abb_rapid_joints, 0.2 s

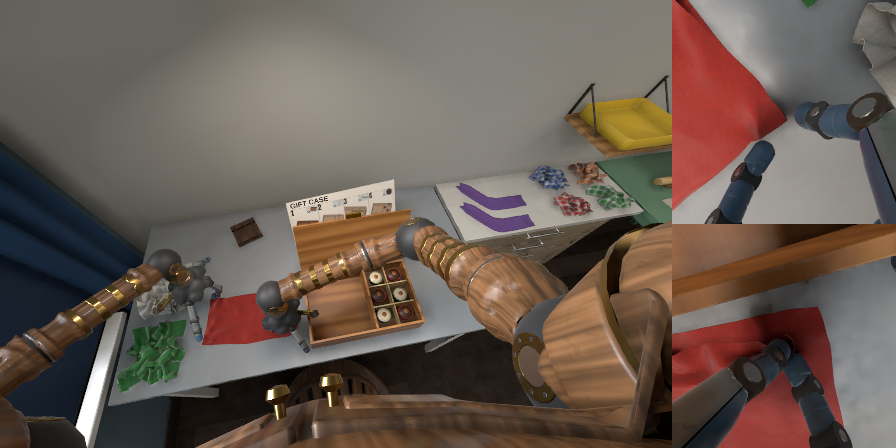R joints 14 48 -115 96 43 -76 -21, 374 113 28, 0 0 -100, -49 87 0, 0, tips 0 -6 182, 116 0 177, 0 12 182, -116 0 177. L joints 78 59 -121 100 51 -70 -54, 514 395 53, 0 0 -100, 2 100 0, 33, tips 0 26 179, 146 0 157, 0 -26 179, -146 0 157. Torso joints 578. Base. Camera 106 -10 1010, 55 -11 -83, -19 -98 0
T_ROB_R: MoveAbsJ [14.2,47.5,-115.4,96.3,42.9,-76.0,-20.8], vmax, fine, tool0;
T_ROB_R: g_MoveTo 0.0;
T_ROB_R: Set_thumb [0.0,-6.1,181.9];
T_ROB_R: Set_index [115.6,-0.1,176.8];
T_ROB_R: Set_middle [0.3,11.7,182.1];
T_ROB_R: Set_ring [-115.6,0.1,176.7];
T_ROB_L: MoveAbsJ [78.3,58.8,-120.9,99.7,51.3,-69.7,-53.5], vmax, fine, tool0;
T_ROB_L: g_MoveTo 32.6;
T_ROB_L: Set_thumb [0.0,25.9,178.8];
T_ROB_L: Set_index [146.2,0.1,157.4];
T_ROB_L: Set_middle [-0.4,-26.2,178.7];
T_ROB_L: Set_ring [-145.6,0.1,157.2];
Set_torso [577.9];
Set_base [0.0,0.0,0.0];

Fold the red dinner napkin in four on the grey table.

T_ROB_R: MoveAbsJ [14.0,47.9,-114.9,96.6,43.3,-76.5,-21.0], vmax, fine, tool0;
T_ROB_R: Set_thumb [0.0,9.8,173.5];
T_ROB_R: Set_index [115.1,-0.1,176.6];
T_ROB_R: Set_middle [0.2,-10.7,169.2];
T_ROB_R: Set_ring [-115.0,0.0,176.7];
T_ROB_L: g_MoveTo 32.8;
T_ROB_L: Set_thumb [0.0,25.8,178.8];
T_ROB_L: Set_index [146.1,0.2,157.5];
T_ROB_L: Set_middle [-0.4,-27.3,178.8];
T_ROB_L: Set_ring [-145.7,0.1,157.1];
Set_base [0.0,-0.1,0.0];
